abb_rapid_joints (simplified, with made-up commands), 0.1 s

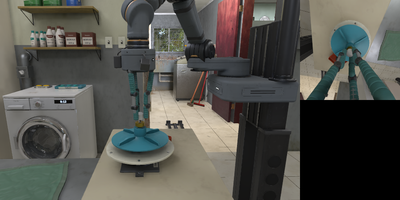R joints -5 -45 34 93 -17 63 67, 467 317 163, 0 -1 -100, 55 83 -1, 22. Torso joints 813. Camera 435 942 350, 0 -98 -22, -100 0 -1
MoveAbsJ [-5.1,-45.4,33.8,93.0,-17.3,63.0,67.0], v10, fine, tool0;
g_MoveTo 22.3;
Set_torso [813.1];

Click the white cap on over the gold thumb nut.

MoveAbsJ [-4.9,-45.7,34.6,93.6,-16.8,61.4,67.5], v50, fine, tool0;
g_MoveTo 1.2;
